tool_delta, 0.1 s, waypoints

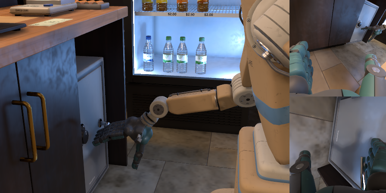R -114 694 1307, -64 76 10, -76 -65 3, 156, tips 0 -96 181, 43 101 180, 14 101 180, -14 101 180, -43 101 180. L 5 590 523, -62 23 75, 72 -21 66, 156, tips 0 97 180, 43 -93 183, 14 -93 183, -14 -93 183, -43 -93 183. Camera 896, 0 33 94, 100 1 0

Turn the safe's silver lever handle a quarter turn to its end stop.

R447455526508499503496t500500500i500492504m500492504r500492504l500481507 L501501501500500500500
